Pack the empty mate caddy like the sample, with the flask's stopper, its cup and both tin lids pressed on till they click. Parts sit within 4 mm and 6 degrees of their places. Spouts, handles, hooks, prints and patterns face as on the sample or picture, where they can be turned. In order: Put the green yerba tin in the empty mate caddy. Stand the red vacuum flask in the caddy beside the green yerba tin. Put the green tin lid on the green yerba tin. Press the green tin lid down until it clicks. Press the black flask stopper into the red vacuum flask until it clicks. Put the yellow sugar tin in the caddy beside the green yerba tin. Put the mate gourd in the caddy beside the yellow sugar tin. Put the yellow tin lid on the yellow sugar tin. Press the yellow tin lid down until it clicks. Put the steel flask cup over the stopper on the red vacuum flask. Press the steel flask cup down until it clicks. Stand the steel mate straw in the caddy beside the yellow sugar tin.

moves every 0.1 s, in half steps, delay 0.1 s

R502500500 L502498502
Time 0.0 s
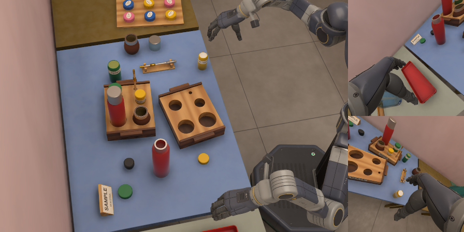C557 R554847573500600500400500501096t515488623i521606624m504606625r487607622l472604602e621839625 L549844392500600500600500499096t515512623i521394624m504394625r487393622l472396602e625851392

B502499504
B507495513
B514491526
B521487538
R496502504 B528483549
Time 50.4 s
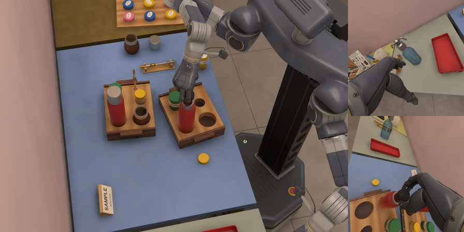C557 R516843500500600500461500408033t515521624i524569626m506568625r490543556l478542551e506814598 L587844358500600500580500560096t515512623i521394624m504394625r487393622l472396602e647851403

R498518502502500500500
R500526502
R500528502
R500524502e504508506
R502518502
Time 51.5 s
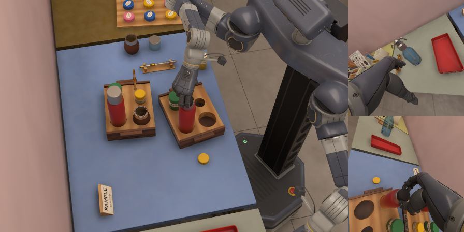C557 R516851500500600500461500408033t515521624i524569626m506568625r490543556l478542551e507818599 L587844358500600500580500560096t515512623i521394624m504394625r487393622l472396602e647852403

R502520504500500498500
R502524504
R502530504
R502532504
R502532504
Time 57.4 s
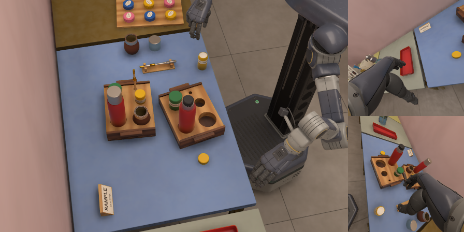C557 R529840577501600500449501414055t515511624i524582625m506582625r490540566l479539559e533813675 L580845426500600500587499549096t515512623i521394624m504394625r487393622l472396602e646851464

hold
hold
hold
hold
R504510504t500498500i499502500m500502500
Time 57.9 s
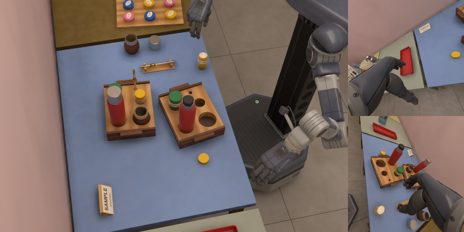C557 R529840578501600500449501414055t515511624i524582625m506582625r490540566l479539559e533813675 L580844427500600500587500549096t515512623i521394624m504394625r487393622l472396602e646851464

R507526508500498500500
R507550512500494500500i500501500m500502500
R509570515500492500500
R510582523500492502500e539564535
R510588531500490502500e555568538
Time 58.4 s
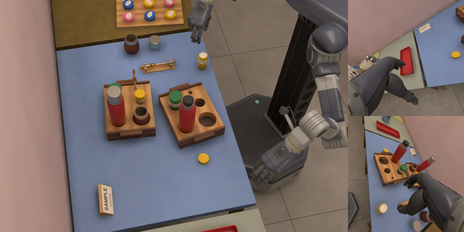C557 R530851580501600500452501412059t515510624i524584625m506584625r490540566l479539559e535822678 L580844427500600500587500549096t515512623i521394624m504394625r487393622l472396602e646851464

R514590533500486502500e567574539
R516590531498486500500e574570531
R515580519498488500500
R515568507500492502500
R510548501
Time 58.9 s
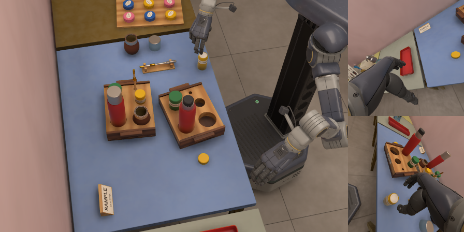C557 R534875587501600499462500407059t515510624i524584625m506584625r490540566l479539559e553840687 L580844427500600500587500549096t515512623i521394624m504394625r487393622l472396602e646852464

R506528502500498500500
R502512502
hold
hold
R500508502500492500500t500505500i500496500m500496500
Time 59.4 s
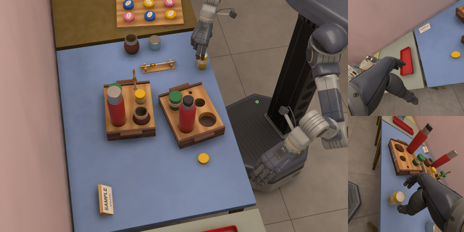C557 R535882587500600500465500406059t515510624i524584625m506584625r490540566l479539559e557845687 L580844427500600500587500549096t515512623i521394624m504394625r487393622l472396602e646852464

R500518504500482500500t500506500i500495500m500495500
R502532504500478500500i500495500m500495500
R502540504500478502500t500504500i500495500m500495500
R502538502500486500500t500504500i500495500m500495500
R500530502t500504500i500495500m500495500
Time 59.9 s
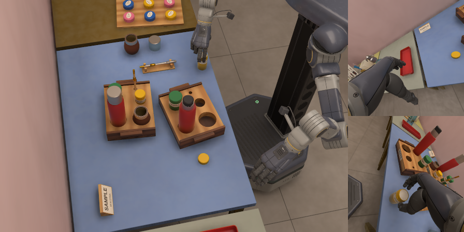C557 R535889587500600500479500402047t515516624i524578625m506578625r490540566l479539559e558846688 L580844427500600500587500549096t515512623i521394624m504394625r487393622l472396602e646852464

R500516502t500504500i500495500m500495500
Rt500504500i500495500m500495500
Rt500499500i500498500m500495500
Rt501511499i499495499m500496499r500500499l500500499
Rt502524494i498490497m500491496r500500497l500500497
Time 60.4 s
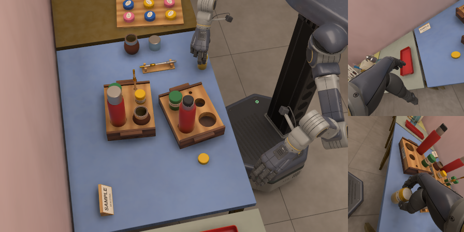C557 R535893587500600500481500402038t515518624i524571626m506571626r490540566l479539559e559847688 L580844427500600500587500549096t515512623i521394624m504394625r487393622l472396602e646852464

Rt503534490i498485496m500487495
Rm500486495r500500497l501500497
Rt503532489i498482495m499484494r500500497
R502496500r500500497l501501498
R502486498500502500500r500500497l500500498
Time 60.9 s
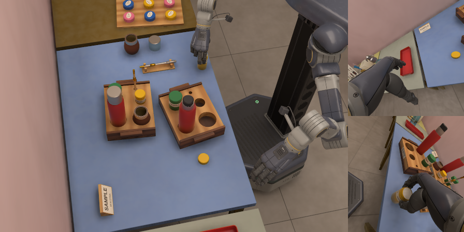C557 R535893587500600500481500402034t515522624i524571625m506571625r490540562l479539556e559847688 L580844427500600500587500549096t515512623i521394624m504394625r487393622l472396602e646852464

R501470492500506500500
R498452472500514502500r500501497l500500498e450490480
R494438446500522502500e410490452
R492438422500528500500e380494419
R491448408500532500500r499501499l500501499e372492389
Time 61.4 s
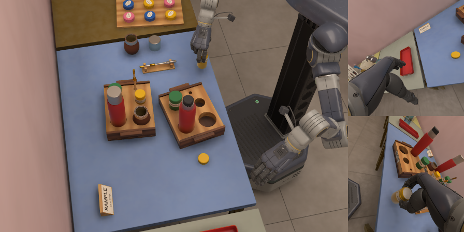C557 R534883581499600500471500404034t515522624i524571625m505570625r490541558l479540553e548845682 L580844427500600500587500549096t515512623i521394624m504394625r487393622l472396602e646851464

R491458400500534500500e380486366
R492466396498538500500e397480353
R494474394498542500500r500501499l500501499e418478342
R496482394498546500500e442480336
R498490394498550500500e466482334
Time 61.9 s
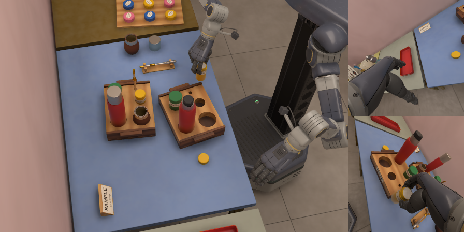C557 R531873554500600501441501419034t515522624i524571625m505570625r490542557l478541551e518841646 L580844427500600500587500549096t515512623i521394624m504394625r487393622l472396602e646852464

R501498400498552500500e488484342
R505506425498546500500
R505512454498536502500
R503520482500520502500
R502522498500506500500
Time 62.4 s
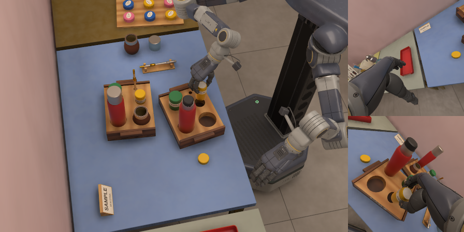C557 R531873530500600500412500452034t515522624i524571625m505570625r490542556l478542551e515838610 L580845427500600500587500549096t515512623i521394624m504394625r487393622l472396602e646851464

R500514504
hold
hold
hold
R500508502498500500500
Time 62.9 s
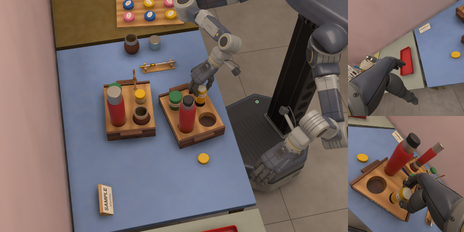C557 R531876530500600500411500454034t515522624i524571625m505570625r490542556l478542551e516840609 L580844427500600500587500549096t515512623i521394624m504394625r487393622l472396602e646851464

R498520502498502500500
R498530504498504498500
R500538504e503514508
R500540502
R500538502
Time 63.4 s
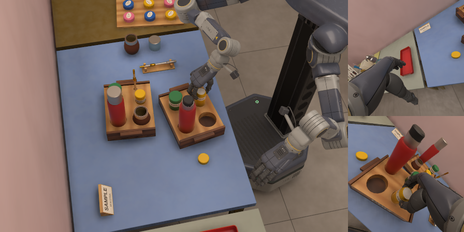C557 R530883530501600499410500456034t515522624i524571625m505570625r490542556l478542551e516843610 L580844427500600500587500549096t515512623i521394624m504394625r487393622l472396602e646852464

R500532502
R500524504
hold
hold
Rt502524493i498486497m501488496
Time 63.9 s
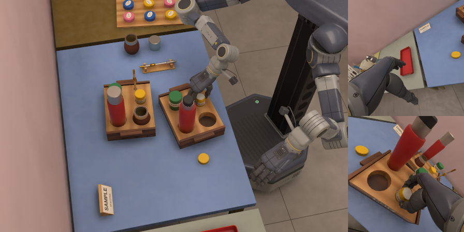C557 R530890530501600499410500456034t515522624i524571625m505570625r490542556l478542551e517847612 L580844427500600500587500549096t515512623i521394624m504394625r487393622l472396602e646851464

R500498502t500508498i499495499m500496499
R500496502t500499500i500501500m500501500
R502492502t500498500i500502500m499502500
R502480502t500498500i500503500m500503500
R500466504t500497500i500504500m500504500
R496446506t500489500i500511500m500511500r500500503l500499504e492472497
R493430513t501484500i500516500m501516500r500499504l500499503e490462497
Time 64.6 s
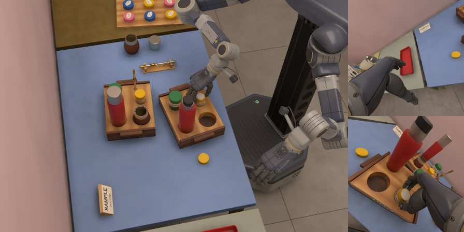C557 R530886530501600499410500456042t514518624i524575625m505574625r490542556l478542551e517845611 L580844427500600500587500549096t515512623i521394624m504394625r487393622l472396602e646852464

R476432528500502500500t501488500r500500505l501498506e487466519
R457446547500504500500r500500504l500499503e487476547
R440464563r500500503l500500503e491486575
R429480573500502500500r500500502l500500502e499496590
R423492578500504500500r500500502e505502600
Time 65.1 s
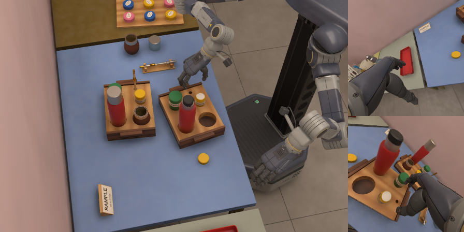C557 R521871539501600499409500457072t515503624i524590625m506590625r490542563l478540557e514838621 L580844427500600500587500549096t515512623i521394624m504394625r487393622l472396602e646851464

R422504578l501500501e515508597
R421508576500504502500r500499501l501500501e523512591
R423512576r500499501e528512584
R425514578500504500500e532510580
R426514580r500499501e533508572
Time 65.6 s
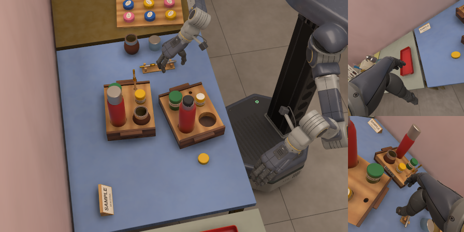C557 R500872559500600499408500460072t515503624i524591625m506590625r490541565l479539559e518840647 L580844427500600500587500549096t515512623i521394624m504394625r487393622l472396602e646851464

R426514580500504502500e535508564
R426514580e534506554
R430514579500504500500e534506548
R430512583e531506540
R430510583500504500500e529504536
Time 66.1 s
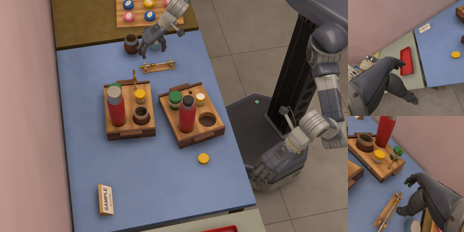C557 R479876581500600499407500463072t515503624i524591625m506590625r490540566l479539559e528842665 L580844427500600500587500549096t515512623i521394624m504394625r487393622l472396602e646851464

R432510583500504502500e524502528
R434510585e522500524
R438510583500504502500e517500519
R451506568
R465506549
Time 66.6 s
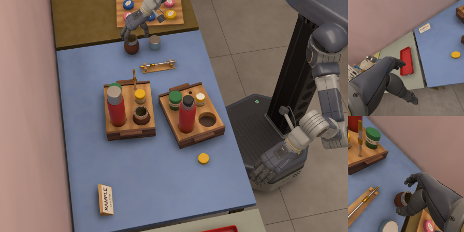C557 R461879603500600500406500466072t515503624i524591625m506590625r490540566l479539559e535843673 L580844427500600500587500549096t515512623i521394624m504394625r487393622l472396602e646851464

R482510527
R497512510
R502508502
hold
hold
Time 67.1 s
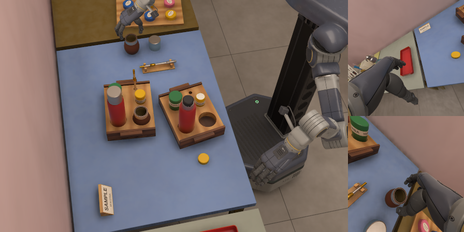C557 R455882610499600500406499467072t515503624i524591625m506590625r490540566l479539559e537844674 L580844427500600500587500549096t515512623i521394624m504394625r487393622l472396602e646851464

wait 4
R502498500
hold
hold
hold
R502516500t500506500i500495500m500495500
R502530498502500498500
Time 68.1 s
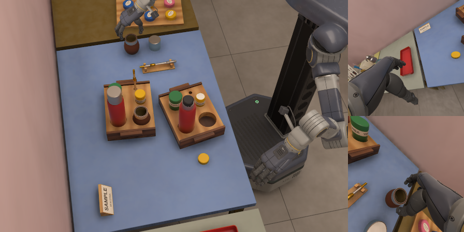C557 R456882610499600500406499467072t515503624i524590625m506590625r490540566l479539559e536844673 L580844427500600500587500549096t515512623i521394624m504394625r487393622l472396602e646851464

R500536498t500506500i500495500m500495500
R500532500t500505500i500495500m500495500
R502520502t500505500i500495500m500495500e502506500
Rt500504500i500495500m500495500
Rt500504500i500495500m500495500
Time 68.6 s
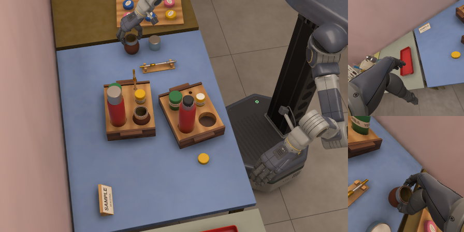C557 R456890610501600501406501467054t515512624i524581625m506581625r490540566l479539559e537847672 L580844427500600500587500549096t515512623i521394624m504394625r487393622l472396602e646852464

Rt500504500i500495500m500495500
Rt500499500i500495500m500499500
Rt500506500i500498500m500498500
Rt501520497i499493499m500492498r500500498l500500498
Rt502532493i498487498m500486496r500500497
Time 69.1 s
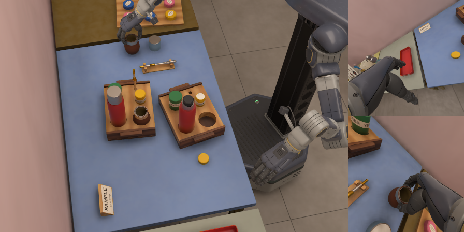C557 R456890610500600500406501467049t515514624i524577626m506578625r490540566l479539559e537847672 L580844427500600500587500549096t515512623i521394624m504394625r487393622l472396602e646852464

Rt502533492i498484497m500485496r500500497l501500497
Rt503533491i498481496m500482495r500500497
R502496500r500500497l501501498
R502486500r500500497l500500498
R506472496500498500500i498482496r500500497l500500498
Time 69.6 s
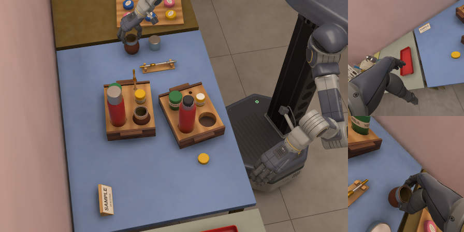C557 R456890610501600501406501467046t515516624i524577625m506577625r490540561l479540555e537847672 L580844427500600500587500549096t515512623i521394624m504394625r487393622l472396602e646852464

R521460480500492500500
R537456461500486500500r500501497l500501498
R554458442500482500500e490482499
R567462431500482500500e488484495
R573470428500482500500r499501499l500501499e485490487
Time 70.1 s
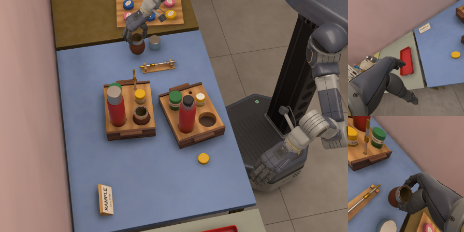C557 R465879600500600501410500457046t515516624i524577625m506577625r490541557l479541552e535843673 L580844427500600500587500549096t515512623i521394624m504394625r487393622l472396602e646852464

R575472426500482500500e483492485
R577474426498484500500e478490480
R577476428500484498500r500502499l500500499e474490474
R577478428500484498500e469488466
R575478426500486500500e465486460
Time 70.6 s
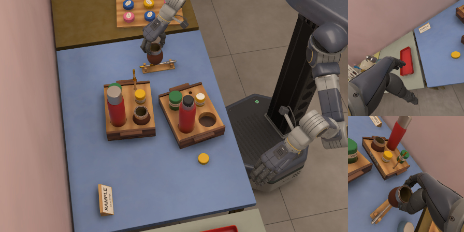C557 R485872579500600501418501443046t516516624i524577625m506577625r490542556l478542551e530841668 L580844427500600500587500549096t515512623i521394624m504394625r487393622l472396602e646851464

R575478426500486500500e462484453
R575478426500486500500e462486445
R577480426498486500500e463486439
R577480426498486498500e465484430
R575480426500486498500e466484418
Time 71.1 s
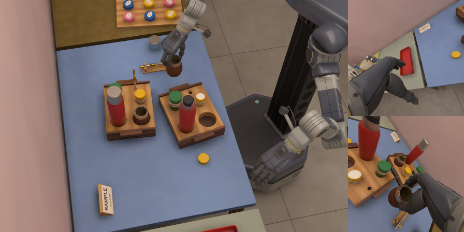C557 R505867559500600500426500433046t516516624i524577625m506577625r490543556l478542551e521836655 L580844427500600500587500549096t515512623i521394624m504394625r487393622l472396602e646852464

R573480424500484500500e469480412
R571482423500484500500e473480412
R568482421500486500500e479478405
R568484421498486500500e489480401
R566486417498484500500e497482400
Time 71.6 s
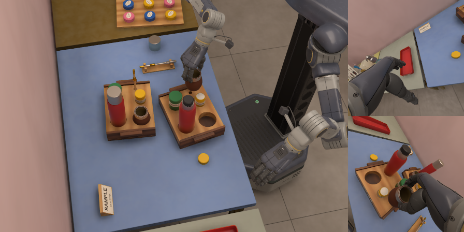C557 R525862537500600501436501423046t516516624i524577625m506577625r490543556l478542551e513831631 L580844427500600500587500549096t515512623i521394624m504394625r487393622l472396602e646852464

R560492413500484500500e505490399
R552500414500484500500e511492407
R534514421498486500500e515502427
R517526435498490500500e514510447
R503544458e512522469
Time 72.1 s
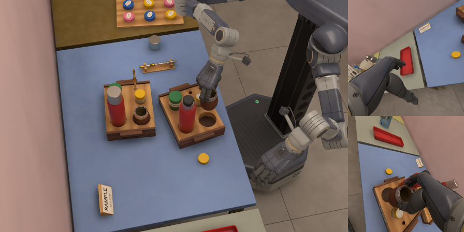C557 R538863513500600501448501415046t516516624i524577625m506577625r490543556l478542551e514828605 L581844427500600500587500549096t515512623i521394624m504394625r487393622l472396602e646851464

R494556478e507528489
R496548494
R498530502
R500514504
hold
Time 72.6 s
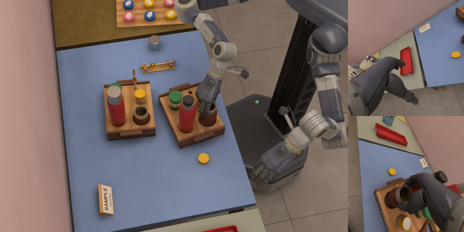C557 R537875509500600501449501414046t516516624i524577625m506577625r490543556l478542551e516833601 L580844427500600500587500549096t515512623i521394624m504394625r487393622l472396602e646851464

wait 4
R498498504
hold
hold
hold
R502512504
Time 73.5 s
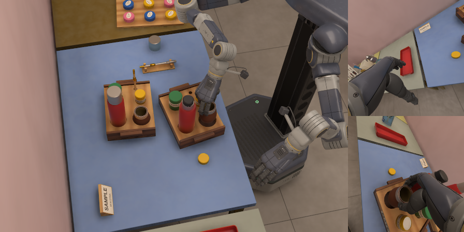C557 R537875509500600501448500414046t516516624i524577625m506577625r490543556l478542551e516834602 L580844427500600500587500549096t515512623i521394624m504394625r487393622l472396602e646851464

R502526506
R502538506
R500544504
R500540502e504516502
R500530502
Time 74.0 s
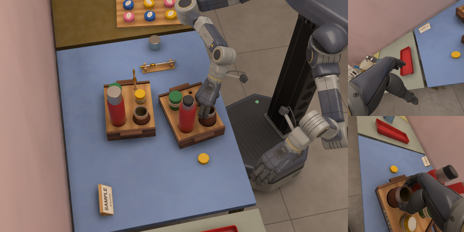C557 R537883509500600501448500414046t516516624i524577625m506577625r490543556l478542551e517839603 L580844427500600500587500549096t515512623i521394624m504394625r487393622l472396602e646851464

R500516502
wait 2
R502498504
Rt502526494i499487498m499487497
Rt500509499i500495499m500496499
R500496502t500499500i500501500m500501500
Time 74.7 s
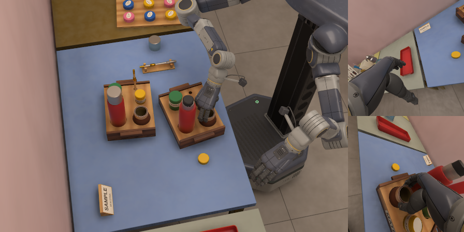C557 R537887509500600501448500414046t516516624i524577625m506577625r490543556l478542551e517840604 L580844427500600500587500549096t515512623i521394624m504394625r487393622l472396602e646851464

R500492502t500498500i500502500m501502500
R500490502t500497500i500503500m500503500
R502482502t500497500i500504500m500504500
R502476502t500489500i500511500m500511500r500498504l501499504
R506476502t500491500i499508500m500508500r500499504l500499503
